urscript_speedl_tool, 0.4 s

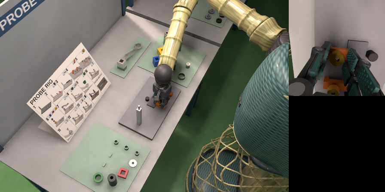R 99 1219 785, 1 100 0, -76 0 64, 35. Base. Camera 1281, 1 83 56, 100 -1 0

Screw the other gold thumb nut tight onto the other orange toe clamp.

speedl(in_tool([-0.001, 0.001, -0.002, 0.00, 0.00, -0.01]), a=5)
rq_move(226)
set_base([0.000, 0.000, 0.000])
